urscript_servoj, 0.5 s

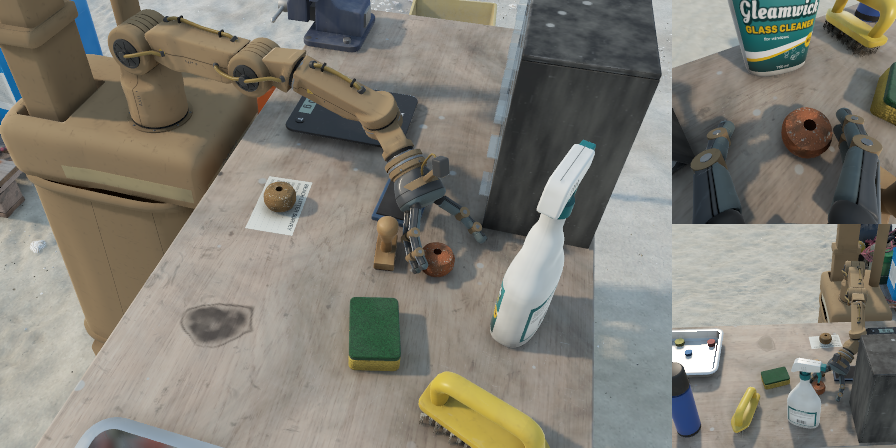R joints 9 80 26 -69 40 146, 640 -202 26, 63 -59 -50, -64 -76 9, 104, tips 0 -59 123, 10 59 124, -10 59 124. Torso joints 398. Camera 659 -828 683, -21 68 -71, 96 29 0
servoj([0.1568, 1.3976, 0.4451, -1.2088, 0.6986, 2.5534])
rq_move(5)
set_thumb([0.000, -0.059, 0.123])
set_index([0.010, 0.059, 0.124])
set_middle([-0.010, 0.059, 0.124])
set_torso([0.398])

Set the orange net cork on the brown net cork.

servoj([0.1576, 1.3899, 0.4628, -1.1729, 0.7015, 2.5268])
rq_move(6)
